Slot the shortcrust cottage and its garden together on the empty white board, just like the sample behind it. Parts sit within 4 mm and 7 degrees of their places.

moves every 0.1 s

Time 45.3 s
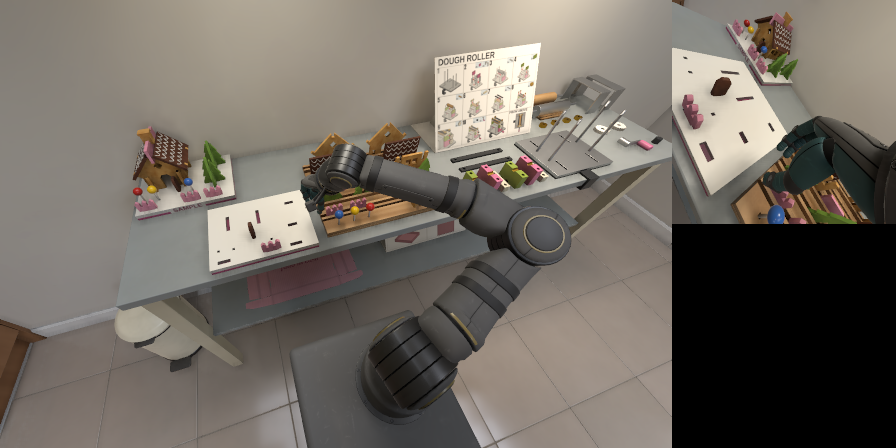C552 R486629362500600500444500583032t513517605i518562605m503562605e574591309 E482552

R529505505500522500500e509494484
R533506506499520500500e510497483
R533509505499516499500e511500483
R525512504
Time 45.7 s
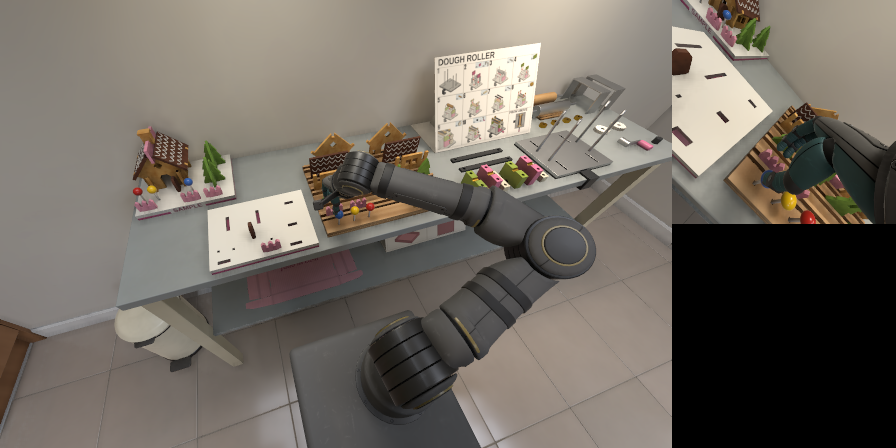C552 R498631364500600500467500594032t513517605i518562605m503562605e578589303 E482552

R513512502500504499500
R504508501
R501503501
hold
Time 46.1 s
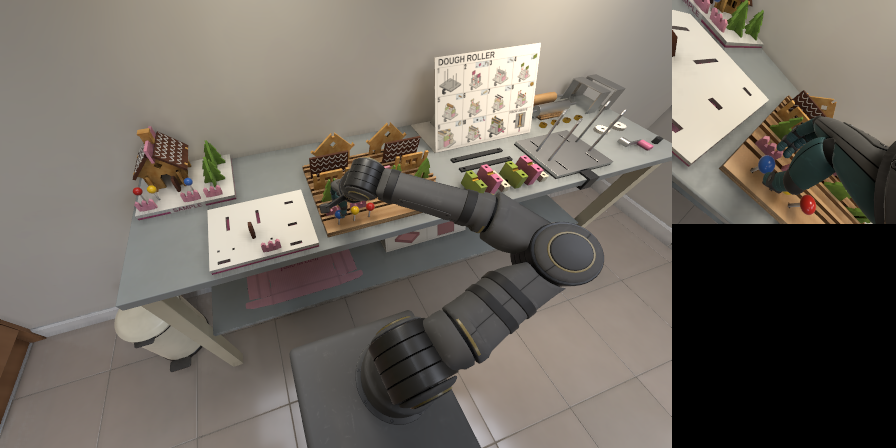C552 R501634364501600500470500595032t513517605i518562605m503562605e580590301 E482552

hold
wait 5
R499506502
R499512503t500504500i500498500m500497500
R498517503t500506500i500496500m500495500
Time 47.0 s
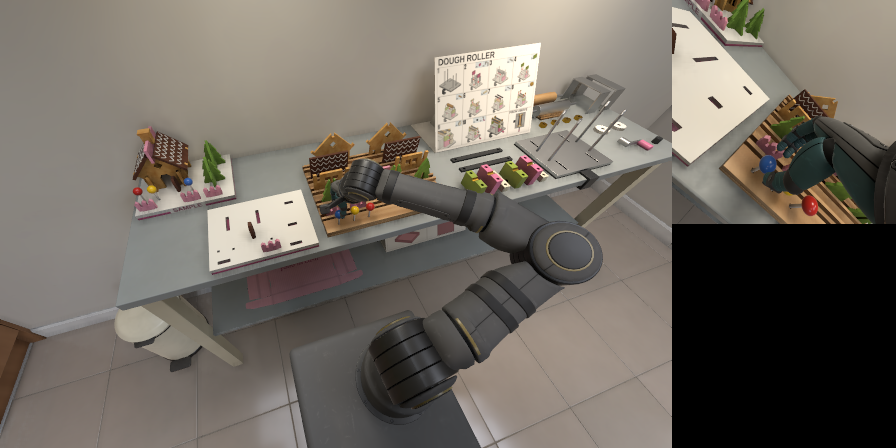C552 R501636365501600500470501595031t513518605i518561605m503561605e579590302 E482552

R499516501t500506500i500496500m500495500
R499511500t500505500i500496500m500494500
Rt500505500i500496500m500494500
Ri500498500m500494500
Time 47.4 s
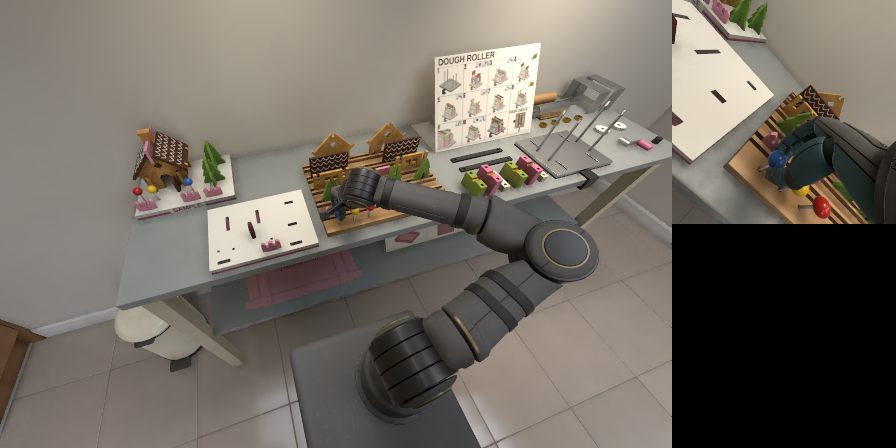C552 R501641365501600500470500595020t513523605i518557605m503554606e579591302 E482552

Rt500501500i500499500m500499500
Rt501507498i500496499m500499499
Rt501513496i500493498m500497498
Rt501516494i500491497m500495497
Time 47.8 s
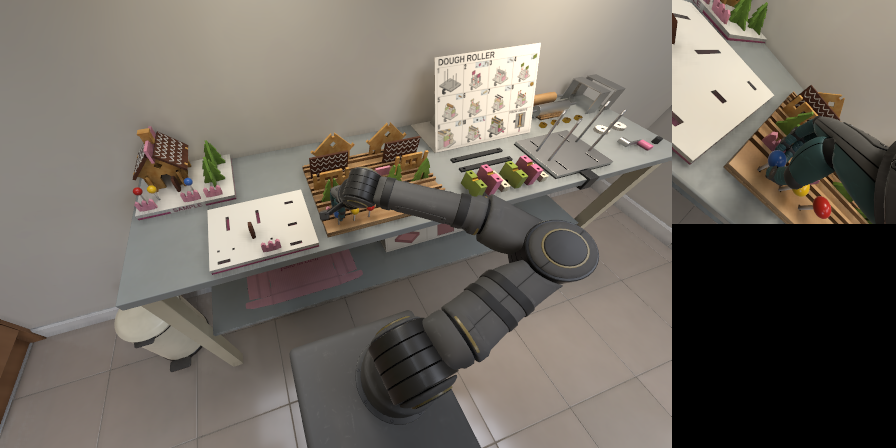C552 R501641365501600500470500595017t513525605i518556605m503553606e579591302 E482552

Rt501514495i499490497
R500500501t501514495i499489497m501494498
Rt501514496m501495499
hold
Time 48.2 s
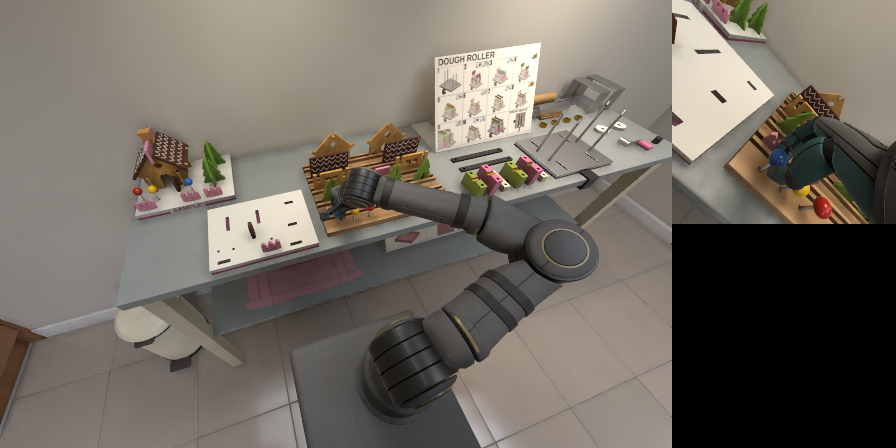C552 R501641365501600500470500595016t513526604i518556605m503552605e579591302 E482552

hold
hold
R500493500
R499486500
R492479498
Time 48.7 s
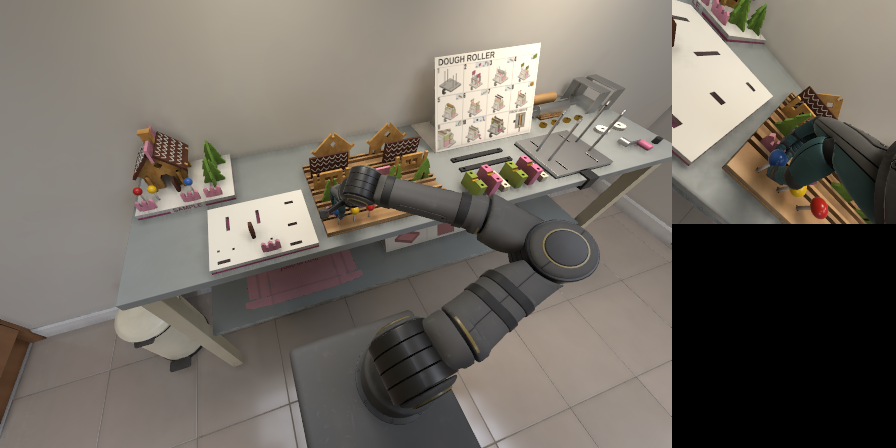C552 R501639365501600500470500595016t513526604i518556605m504552605e579590302 E482552

R482478496
R465482491e480487519
R451488487e470484527
R442493485e461482531
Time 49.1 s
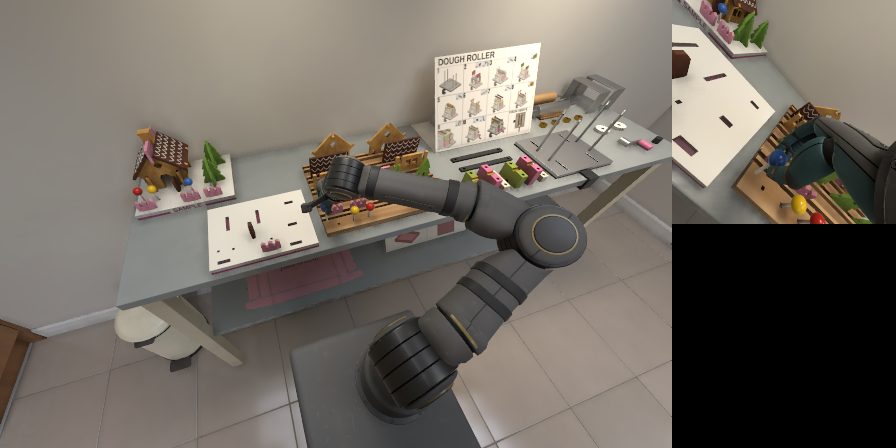C552 R490632362501600500470501595016t513526604i518556605m504552605e572586308 E482552

R439496484e455480529
R438498484500500501500e451483527
R439499484e448485524
R444500485e451489519
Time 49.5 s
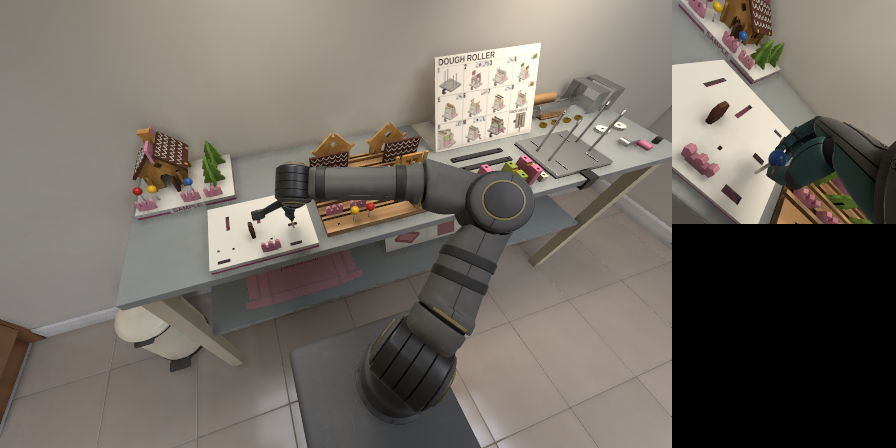C552 R468631356501600499470501595016t513526604i518556605m504552605e555579318 E482552

R453501487e457493514
R469506492
R484509496
R495508499
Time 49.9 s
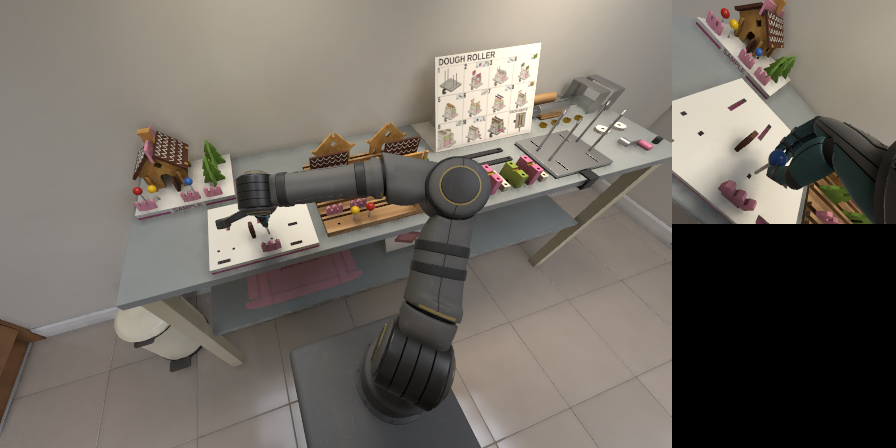C552 R454633353501600500470501595016t513526604i518556605m504552605e543577322 E482552

hold
hold
R501500500
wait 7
R501499501501500501500
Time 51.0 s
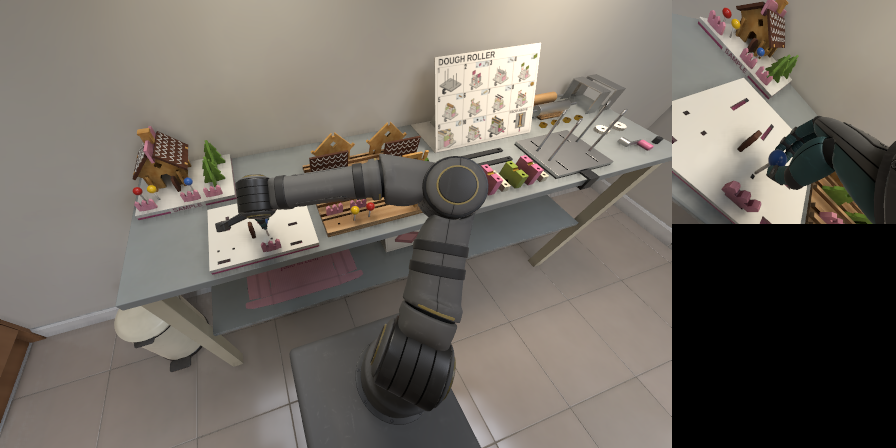C552 R454634352500600500470500595016t513526604i518556605m504552605e542577323 E482552

R501499501503500502500
R501499501504500503500
R501500500505500504500
R502500500505500504500
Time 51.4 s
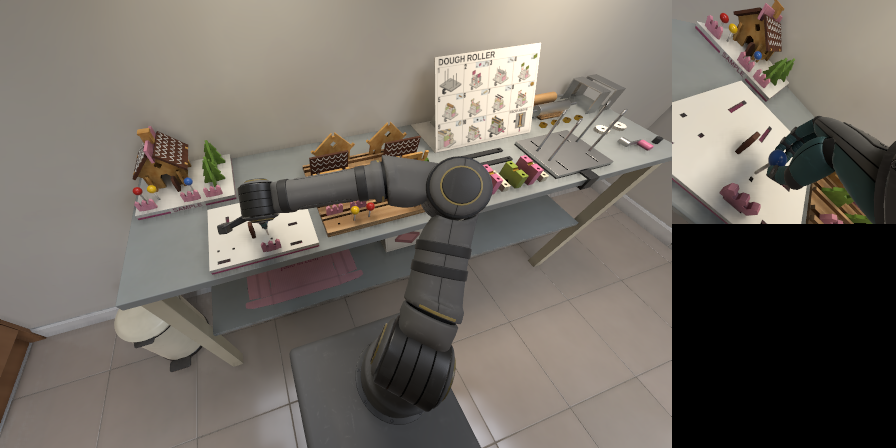C552 R454634353497600504470495595016t513526604i518556605m504552605e544577322 E482552

R502500500504500504500
hold
hold
hold
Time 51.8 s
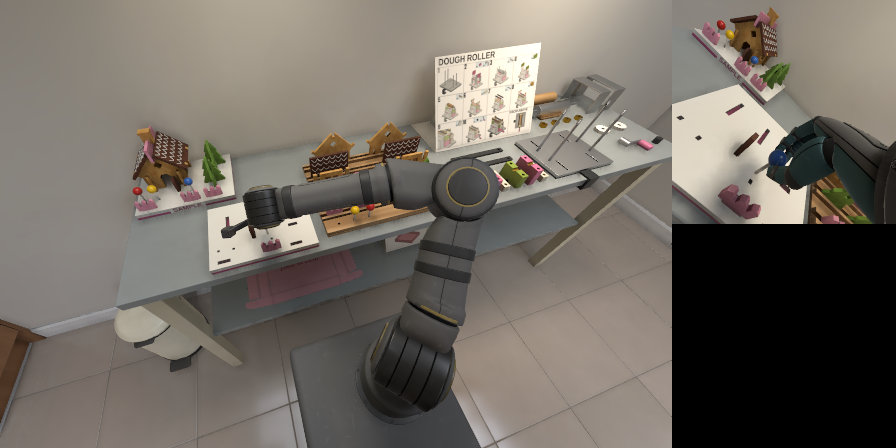C552 R454634353494600508470491595016t513526604i518556605m504552605e545577321 E482552

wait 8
R501500500
R502502500
R503504499
R503505499
R503505499
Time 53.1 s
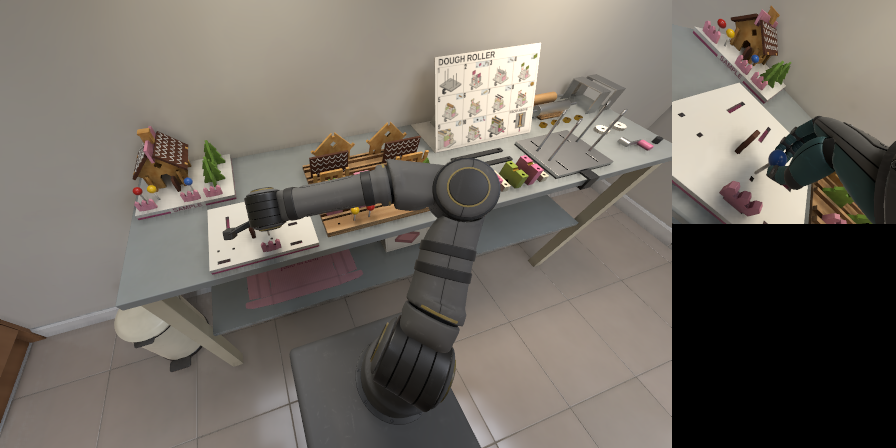C552 R455635352493599508470491595016t513526604i518556605m504552605e546577321 E482552

R503505499
R503505500
R503505500
R502504500500500501500
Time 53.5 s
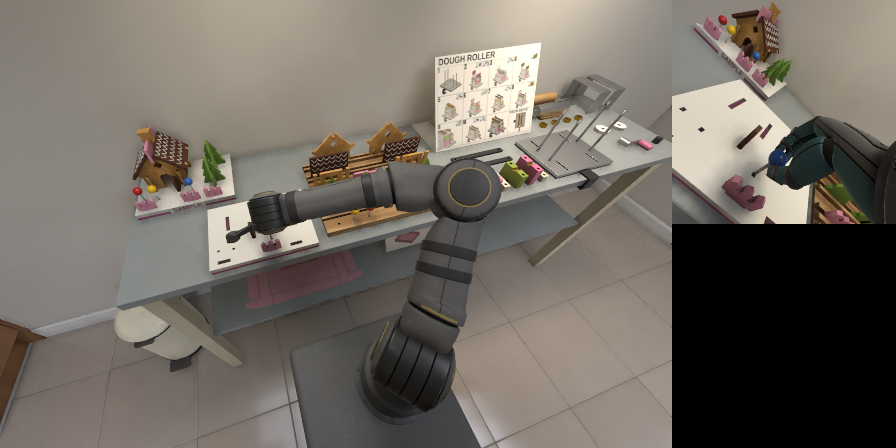C552 R456637352494600508470491595016t513526604i518556605m504552605e546577321 E482552

R501504500
R500504500
R500504500
R500504500t502514496m500495498
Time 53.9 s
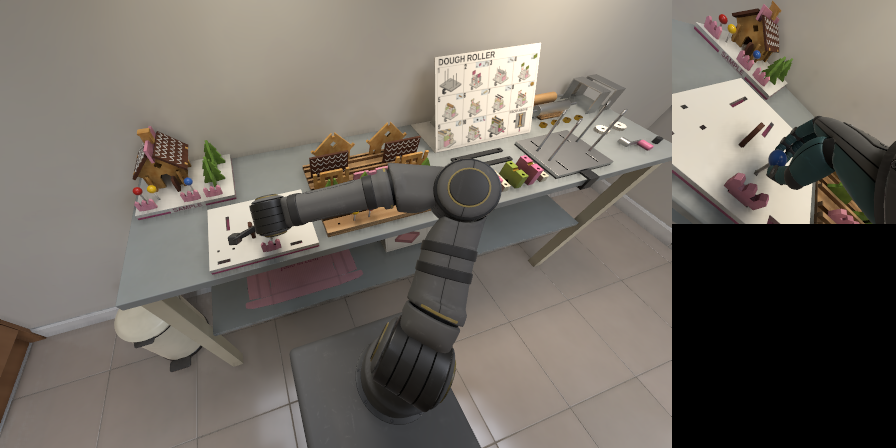C552 R456639352493599507470491595016t513526604i518556605m504552605e546577321 E482552

R501505501
R501506501
R501506500
R500504500
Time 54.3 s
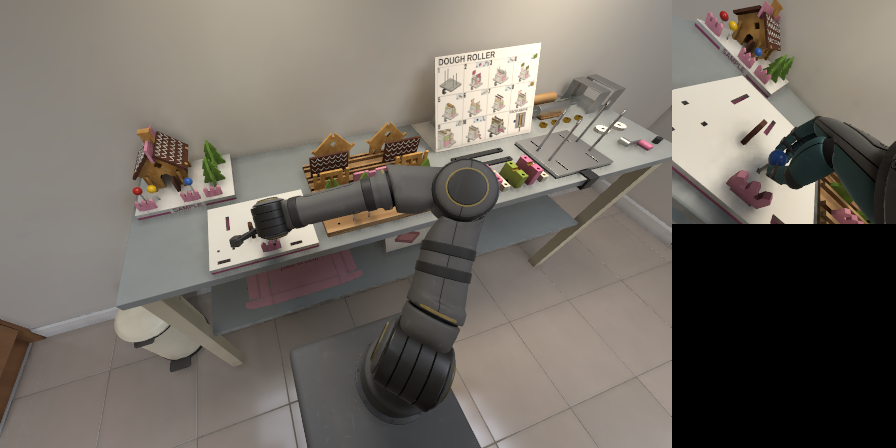C552 R456641352493599508470491595015t513526604i518556605m503552605e546578322 E482552

hold
Rt501509497i500491498m500497499
Rt500502499i500498500
Rt499498501i500501501m500501501
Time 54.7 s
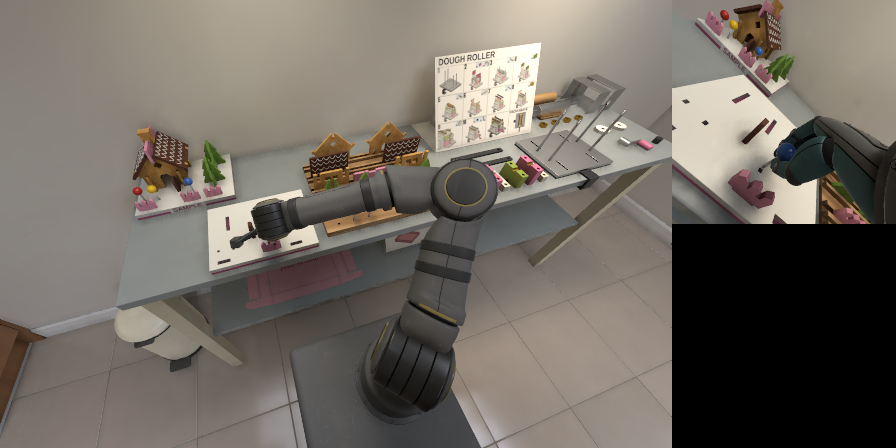C552 R456641352493599507470491595001t514535602i518549604m503547603e546578322 E482552

Rt500499501
Ri500499500
Rt500502500m500499500
R501499499
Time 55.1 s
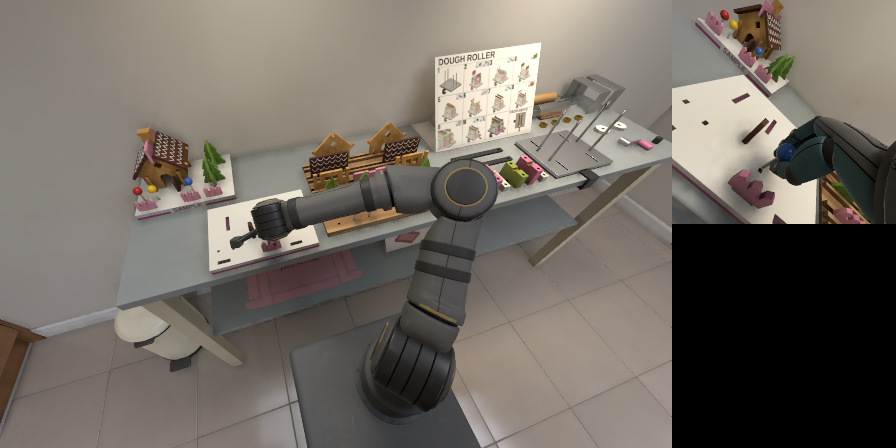C552 R456641352493599508470491595003t513533603i518550604m503548604e546578322 E482552

R501498498t500503499
R501498497i500498500m500499500e501502501
R500498496
R500499495
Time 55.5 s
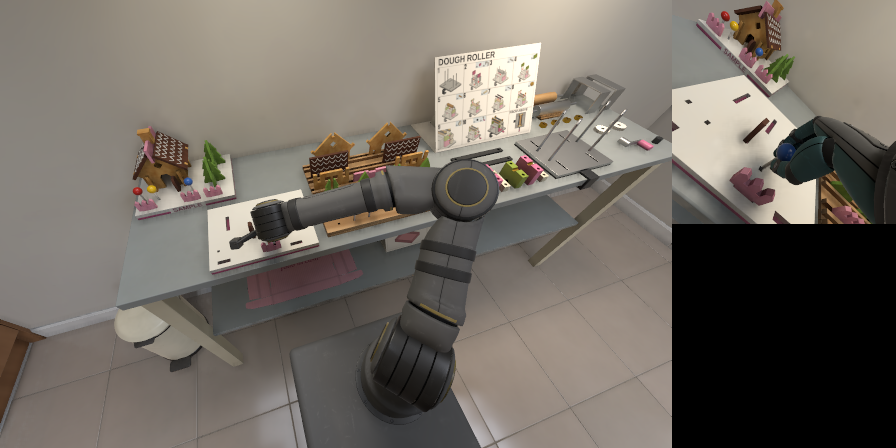C552 R456641351493599508471491595002t513534603i518550605m503547604e546578322 E482552

R500499495i500497499
hold
hold
R501500500
hold
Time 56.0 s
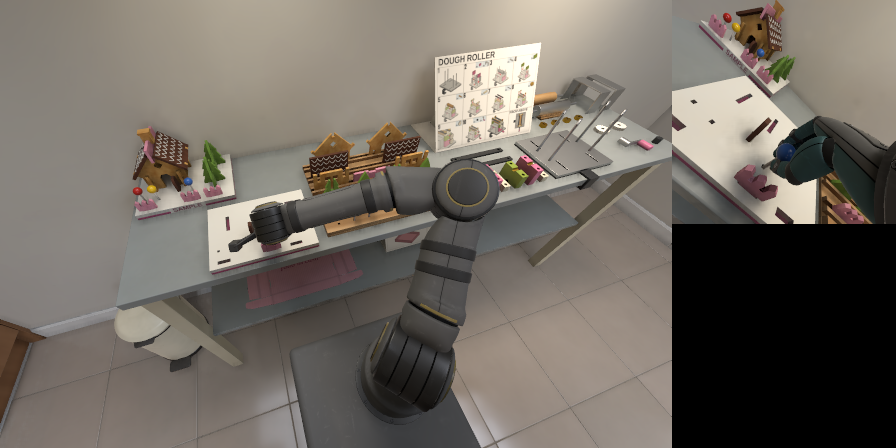C552 R456641350493599508470491595002t513534603i518549605m503547604e546578322 E482552

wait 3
R500500501
R500501502
R500502502
R500502502
